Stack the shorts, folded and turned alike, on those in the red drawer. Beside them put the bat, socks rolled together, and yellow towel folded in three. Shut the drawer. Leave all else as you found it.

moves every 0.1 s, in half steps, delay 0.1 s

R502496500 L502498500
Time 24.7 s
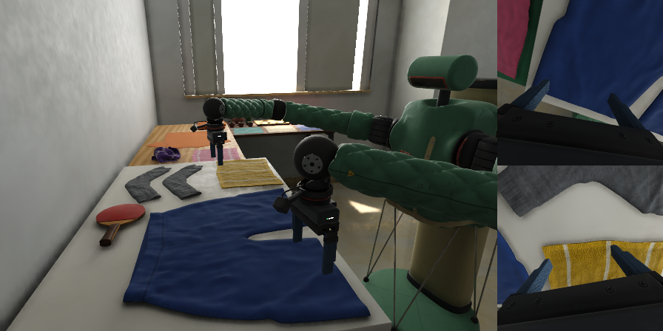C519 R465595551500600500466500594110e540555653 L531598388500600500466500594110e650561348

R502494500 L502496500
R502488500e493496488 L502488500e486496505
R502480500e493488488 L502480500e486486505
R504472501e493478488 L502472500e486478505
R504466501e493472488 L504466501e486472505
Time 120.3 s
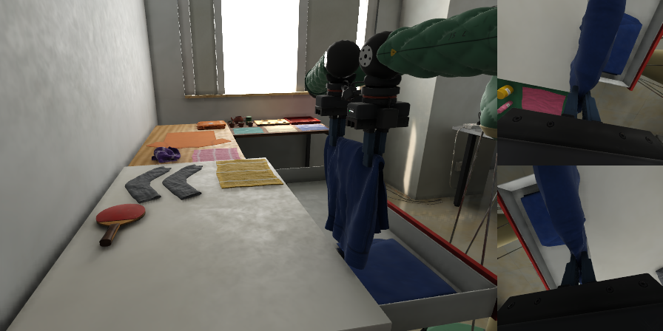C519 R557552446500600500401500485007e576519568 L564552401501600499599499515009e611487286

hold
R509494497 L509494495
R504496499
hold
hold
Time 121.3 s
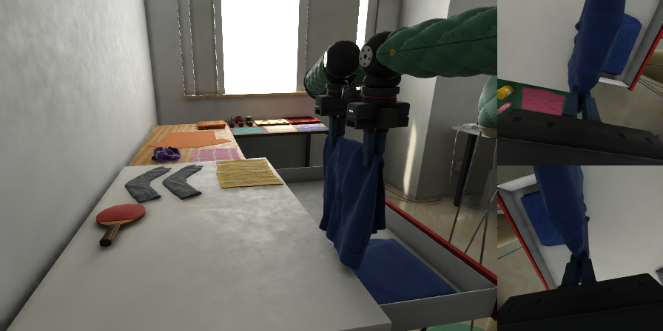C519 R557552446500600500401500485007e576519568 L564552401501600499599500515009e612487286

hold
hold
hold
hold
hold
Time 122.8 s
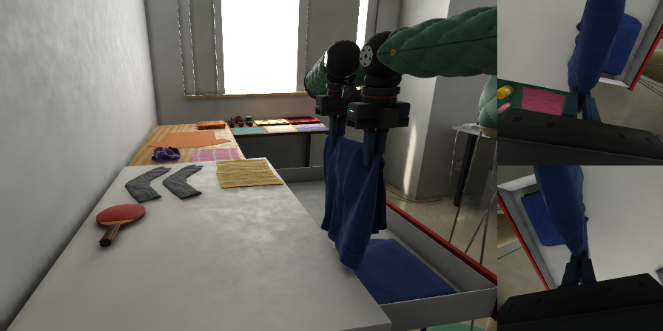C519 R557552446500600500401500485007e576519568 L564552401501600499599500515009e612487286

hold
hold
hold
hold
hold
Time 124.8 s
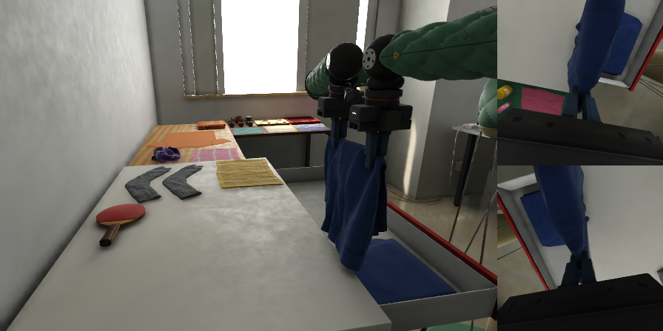C519 R559554446499600500401499485007e576519568 L566553402499600499599501515009e612487285

R519520505499500508500 L520522501501500508500
R518526503499500508500 L518526501499500508500
R514528502501500508500 L514528500498500510500
R508528503500500510500 L510530502500500510500
R506530501498500512500 L508532501500500512500
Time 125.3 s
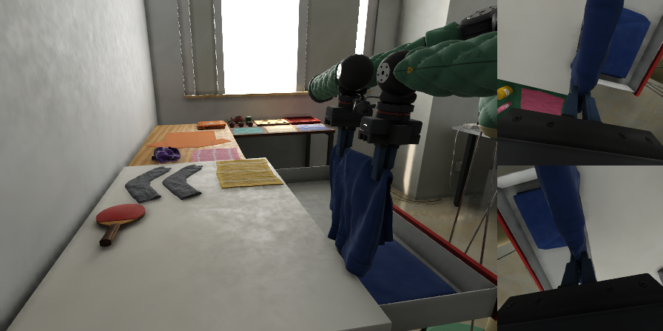C519 R563561447492600499402492485007e579523571 L570561402492600499598508515009e614492284

R504532501498500514500 L504530501498498512500
R504530501498500514500 L502528500498500514500
R502528500498500514500 L502530500498500514500e499516504
R502532502500500514500 L504532501498500514500
R504532501499500516500 L504530501497500516500
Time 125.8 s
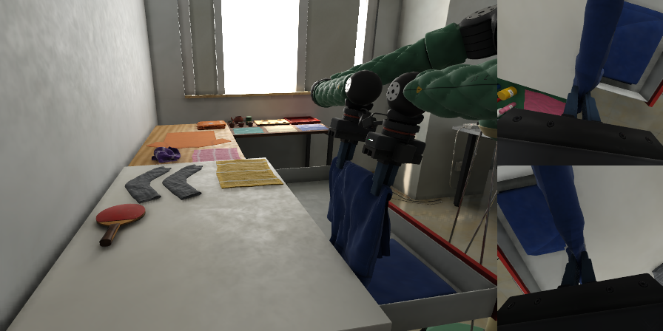C519 R563570447480598497403480485007e582527573 L570570402480598498597520515009e615497284

R506530501497500518500 L506530499495500517500
R510526502497500518500 L510526500497500518500
R514526504497500520500 L514526502497500520500
R516524503497500520500 L518524503497500520500
R520522503497500520500 L520522503497500520500
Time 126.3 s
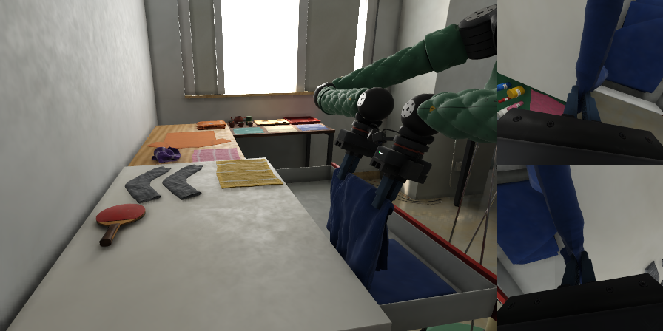C519 R565578447465594495408465486007e586531575 L572578402465593495592535514009e616503284

R520520503497500520500 L520520503497500520500
R522520503499500520500 L522520503497500520500
R522520503499500520500 L522520502497500520500e501522506
R522520502497500520500 L522520502497500518500
R522520503497500518500 L522520503497500516500
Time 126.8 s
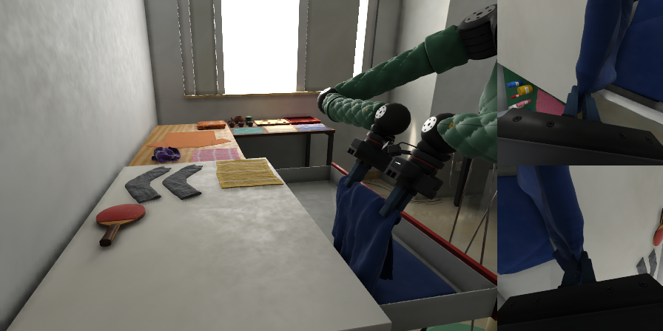C519 R570584448450586492415449487007e591537577 L577584403449586493585551513009e617510285

R524522504497500516500 L524522504497500516500
R522520503497500516500e512516502 L522520502497500516500
R522520503499500516500e510516500 L522520502497500516500
R520518503500500514500e510516500 L522518503498500514500
R518512503498500512500e510514500 L518512503498500512500
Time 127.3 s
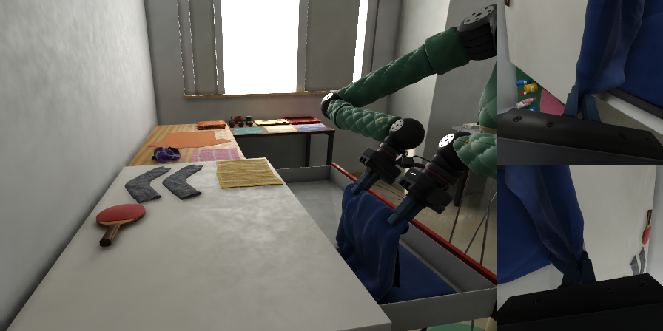C519 R575590449438578491423437488007e595542578 L582591404438578491577563512009e618518287

R516510503499500508500e508510501 L514508500499500508500
R510504502499500506500 L510506502499500506500
R506502501 L506502501
hold
hold
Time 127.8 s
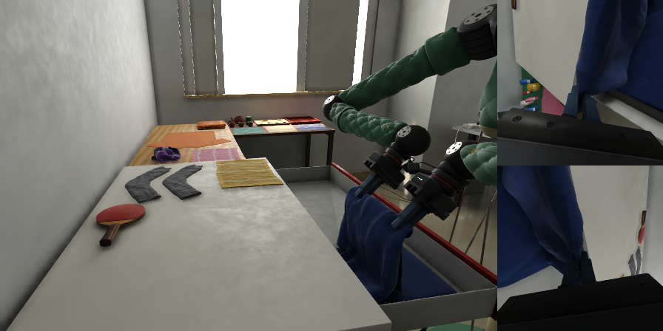C519 R578593449434574490426433488007e597545579 L585593404434574490573567511009e619522289

hold
hold
hold
R502496498
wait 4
R506502501500502502500 L506500499
R508506501 L510506500
R512512504 L514510502
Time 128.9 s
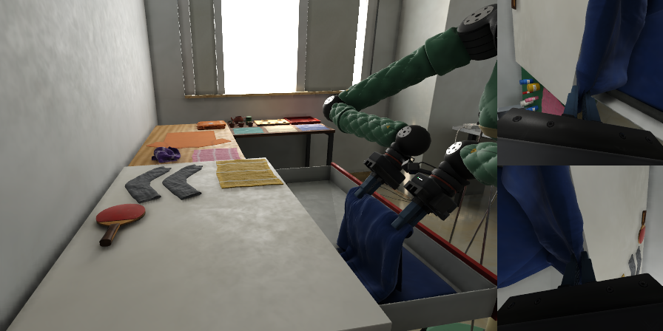C519 R578593449434574490426433489007e597545578 L585593404434574490573567511009e619522288

R515514505 L518514503
R521520505 L524518504
R523522506 L528522502
R527524506 L530522503e501514508
R529524507 L530520503
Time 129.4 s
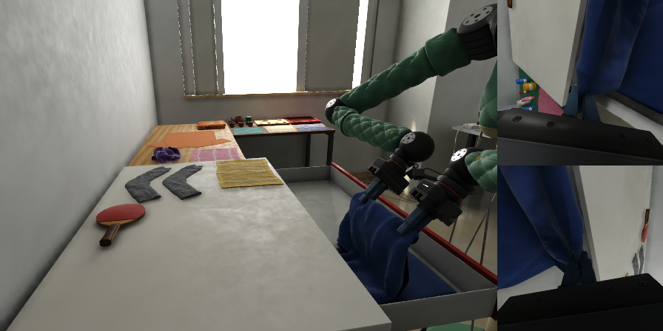C519 R582598450434574490427433489007e600548579 L590598405434574490573567511009e620526289

R530522505 L530520505
R530520505 L532520505
R530520505 L532520503
R532520505e506508499 L530522503
R530522505 L530524503
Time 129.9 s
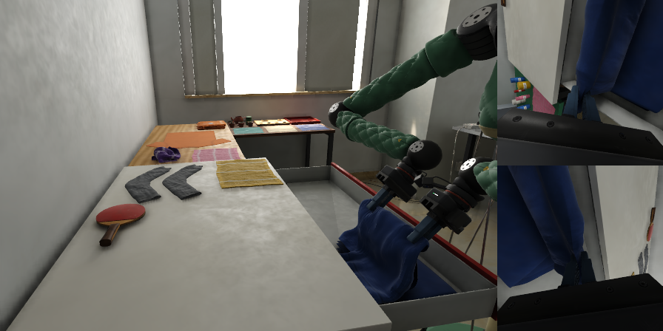C519 R589605451434574490427433489007e604553580 L597604406434574490573567511009e622532291

R528524504 L530524505
R528526504500500498500 L528524504500498498500
R528524504 L528524502501498496500e503514507
R528524504502500498500 L528524502501500496500
R528526504503500496500 L528524502501500496500
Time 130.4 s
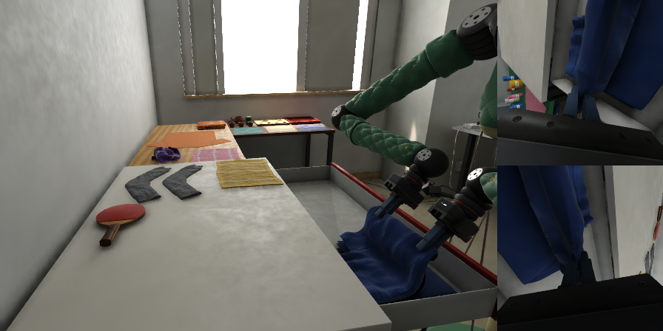C519 R597612452435575490426434489007e608556580 L604611408435575490574566512009e624538293

R528526504501500494500 L530526503501500494500
R528526504501500494500 L528526504501500494500
R528526504501500494500 L528524504501500494500
R528526504501502492500 L530526503501500492500e504510503
R530524505502502490500e501504496 L530526503502500490500
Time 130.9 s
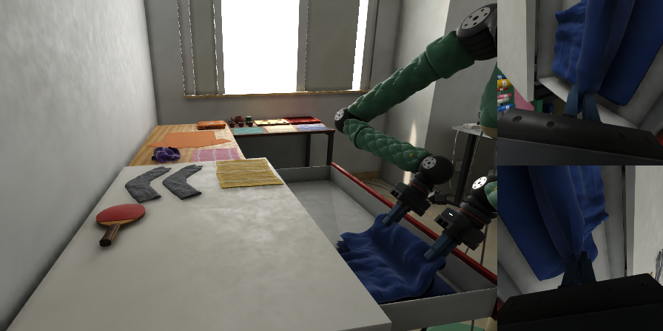C519 R604619454439578490423438488007e611559580 L611619409439579491577562513009e626543295

R532526505504500486500 L530526505502500486500
R532526505505500483500 L532526505503500482500
R532526505503500480500 L532526503503500480500
R528522504503500482500 L530522503503500480500
R524518504503500484500 L524516504503500484500
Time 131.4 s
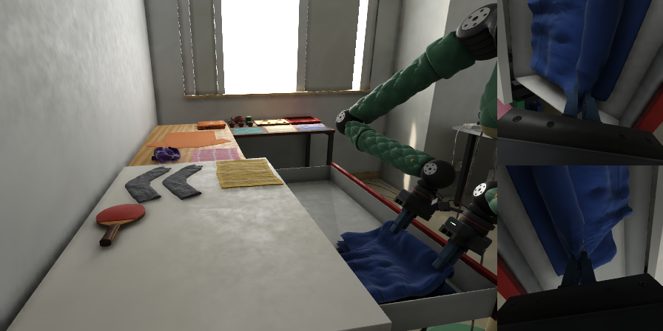C519 R612627455450586493415449487007e613561580 L619626410450586492585551514009e628546295

R516512503502500488500 L518510503502500488500
R512508502501500492500 L512508500502502490500
L508504499
R504498501500500498500
R502498500
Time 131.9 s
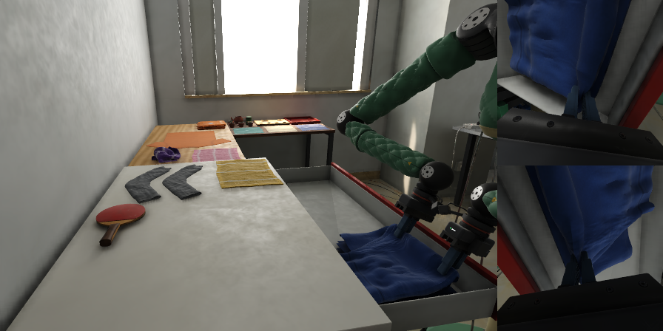C519 R615630455458591494410458486007e613561580 L623630410459591494590541514009e629546294

hold
hold
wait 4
R502498500500500498538 L502498498500500500535
hold
hold
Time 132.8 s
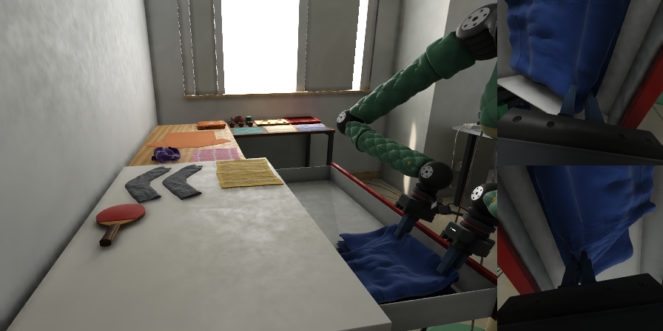C519 R615630455460591493410459486007e613561580 L623630410459591494590541514027e629546294

hold
hold
hold
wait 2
R508490501 L508490501
R514478502 L514480502
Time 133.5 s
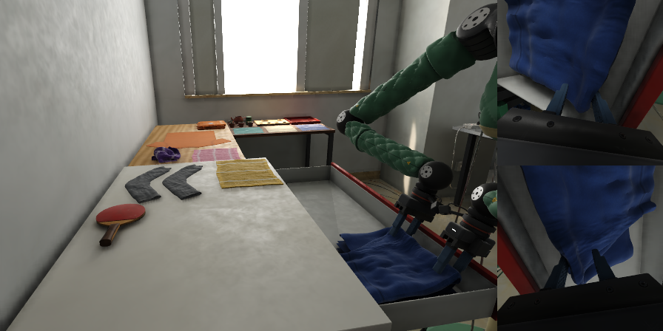C519 R615630455460591494410459486045e613561580 L623630410459591494590541514044e629546294

R514464500 L514464502e490486498
R510452500 L510452502500500498500e486478496
R506436501503500496500 L504436501501500494500e485470492
R500428502503500492500 L500428498501498492500e486464488
R483430503501500492500 L485428494501500492500e484454483
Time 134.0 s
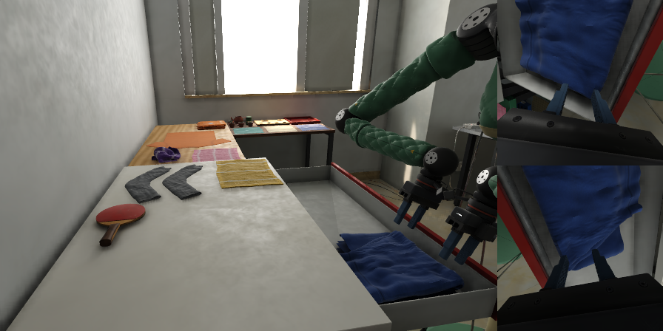C519 R618618456461592494409461486045e612559581 L625617411462592495591538514044e627543293

R466436509501500492500 L469438489501500492500e485446479
R449446514501500492500 L454448486501500492500
R439456516501500492500 L446456483501500494500
R434464518501500494500e478442525 L440462480501500494500
R434468520501500494500e480444523 L440468480501500494500
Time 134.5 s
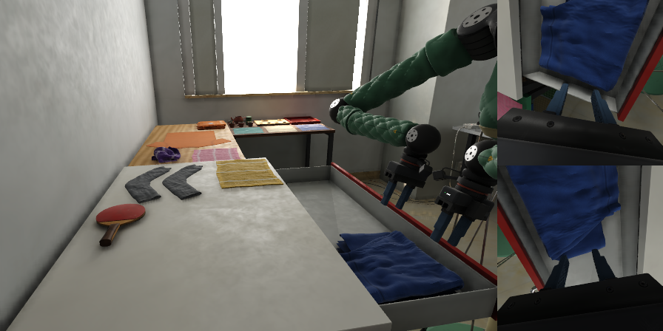C519 R606604459469595495406468485045e606549585 L614603407468595496594532515044e624530288

R432468519501500494500e484448524 L436470480501500494500
R432470519501500494500e487454520 L438470480501500494500
R432468519501500494500e487454518 L439468478501500494500
R436468520501502492503 L441468476501500492503
R434466520501500492500 L441468474501500492500
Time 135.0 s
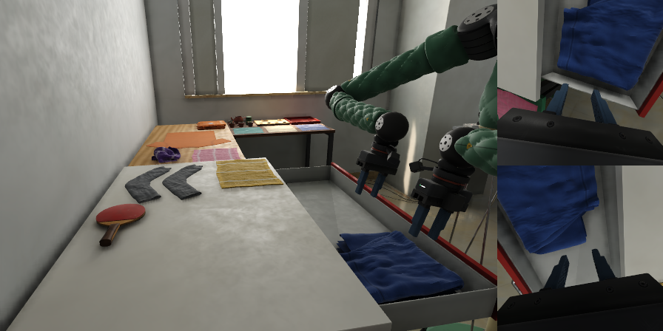C519 R587596464474597496405474485045e602535591 L597596402474597496595526515044e623517283

R434468522501500492500 L442470472501500492504
R434470522501500492500 L442470470501500492500
R434468520501500492500 L442468470501500492500e500460490
R434470522501500492500 L442470468501500492500e500462490
R433470524501500492504 L442472468501500492503e499468492
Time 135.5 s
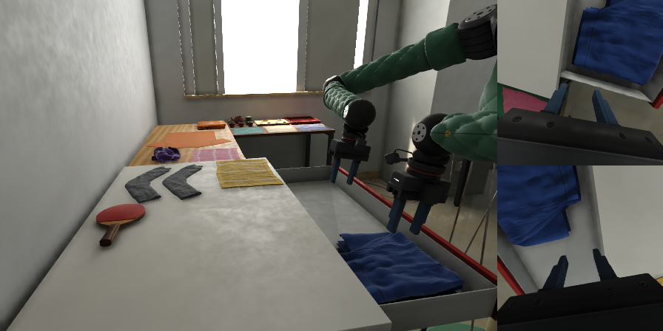C519 R569588470482598497403482485048e600525595 L581588394482598498597518515048e624506278

R435474524501500492500 L443474465502500490500e499474496
R434472522501500492505 L441472462502500490500
R434476522502500490500 L443476463501500492500
R433476524502500490500 L443476463501500492503
R433476526501500492500 L444478461501500492500
